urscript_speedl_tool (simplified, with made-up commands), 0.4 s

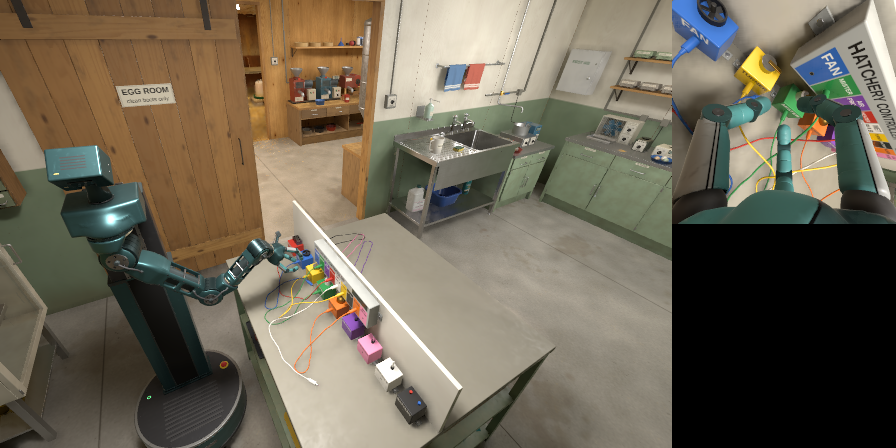R -150 913 1046, 72 63 28, 56 -28 -78, 37, tips 0 -27 152, 23 13 153, -23 13 152. Base. Camera 1943, 2 56 83, 100 -3 0

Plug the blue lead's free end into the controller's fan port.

speedl(in_tool([-0.045, -0.045, 0.002, 0.10, -0.62, 0.29]), a=5)
rq_move(192)
set_thumb([0.000, 0.000, 0.000])
set_index([0.000, 0.000, 0.000])
set_middle([0.000, 0.000, 0.000])
set_base([0.000, 0.000, 0.000])
